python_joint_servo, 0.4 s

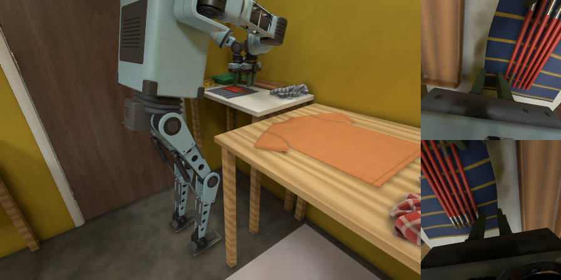R joints 87 4 -93 66 74 -79 -19, 505 9 834, 0 0 -100, 99 -12 0, 25. L joints 106 18 -125 77 100 -56 -41, 523 136 825, -1 0 -100, -99 12 1, 24. Torso joints 481. Base. Camera -471 -869 1127, 54 72 -44, 78 -62 -6
right.servo_j([1.517, 0.076, -1.621, 1.158, 1.289, -1.375, -0.335])
right.gripper.move(0.025)
left.servo_j([1.845, 0.313, -2.184, 1.336, 1.739, -0.982, -0.721])
left.gripper.move(0.024)
torso.move(0.481)
base.move(0.000, 0.000, 0.000)

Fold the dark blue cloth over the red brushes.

right.servo_j([1.497, 0.066, -1.626, 1.131, 1.277, -1.356, -0.347])
left.servo_j([1.818, 0.304, -2.184, 1.308, 1.729, -0.971, -0.729])
base.move(0.000, 0.000, 0.001)
